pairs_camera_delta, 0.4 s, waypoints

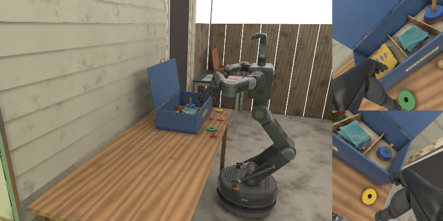R 506 -176 2435, 19 95 24, -92 9 39, 87, tips 15 -4 124, 21 98 125, 4 98 125, -12 98 122, -28 98 106. L 329 -66 2046, 15 96 25, 91 -4 -41, 96, tips 15 10 124, 21 -102 126, 4 -103 125, -12 -104 122, -28 -103 103. Base. Camera 1572, 1 -95 -31

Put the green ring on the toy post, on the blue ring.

R: position x=+0 y=+0 z=+0 grip=-1 thumb thumb_x=+0 thumb_y=+0 thumb_z=+0 index index_x=+0 index_y=+0 index_z=+0 middle middle_x=+0 middle_y=+0 middle_z=+0 ring ring_x=+0 ring_y=+1 ring_z=+0 little little_x=+0 little_y=+0 little_z=+0 | L: position x=+25 y=+52 z=-32 rotation rx=-0.1 ry=-2.3 rz=+0.0 thumb thumb_x=+0 thumb_y=+0 thumb_z=+0 index index_x=+0 index_y=-2 index_z=+0 middle middle_x=+0 middle_y=+0 middle_z=+0 little little_x=+0 little_y=+0 little_z=+0 | base forward=+0 left=+0 turn_left=+0.0
